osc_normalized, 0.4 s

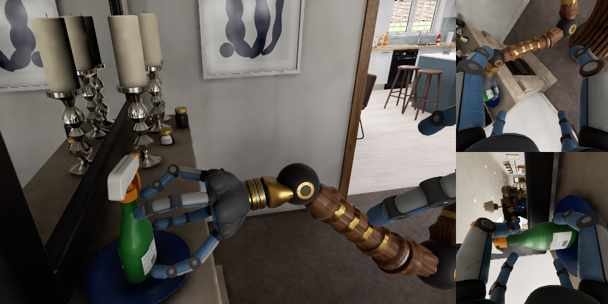R 962 -120 112, 99 0 -12, -9 72 -69, 119, tips 0 -47 179, 72 0 179, 0 92 179, -62 0 179. L 586 126 246, 1 -59 -80, -100 5 -5, 195, tips 0 110 179, 110 0 179, 0 -110 179, -110 0 179. Camera 893 340 443, -15 -90 -42, -98 18 -3

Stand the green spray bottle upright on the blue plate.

[-0.409, -0.004, 0.144, -0.008, 0.276, 0.002, -0.22, 0.000, 0.000, 0.000, 0.000, 0.000, 0.000, 0.000, 0.000, 0.000, 0.000, 0.000, 0.000, -0.003, 0.001, 0.001, 0.000, 0.000, 0.000, -1.00, 0.000, 0.000, 0.000, 0.000, 0.000, 0.000, 0.000, 0.000, 0.000, 0.000, 0.000, 0.000]
